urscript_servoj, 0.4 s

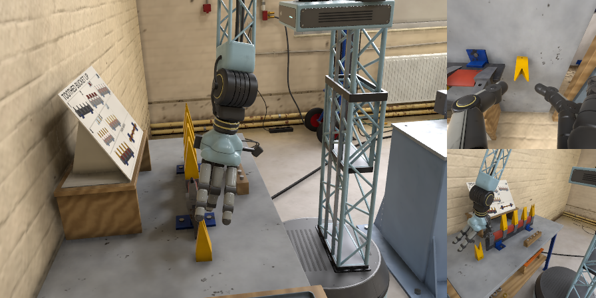R joints -55 69 10 88 -58 26 18, 459 626 183, 26 1 -97, -5 100 0, 54, tips 0 -40 175, 30 124 157, 0 38 178, -30 122 159. Torso joints 830. Camera 425 1503 660, -1 -93 -37, -100 2 -4
servoj([-0.9600, 1.1995, 0.1773, 1.5394, -1.0076, 0.4516, 0.3205])
rq_move(164)
set_thumb([0.000, -0.040, 0.175])
set_index([0.030, 0.124, 0.157])
set_middle([0.000, 0.038, 0.178])
set_ring([-0.030, 0.122, 0.159])
set_torso([0.830])

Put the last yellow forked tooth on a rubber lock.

servoj([-0.9570, 1.2369, 0.1749, 1.5081, -1.0227, 0.4437, 0.3280])
set_ring([-0.030, 0.126, 0.156])
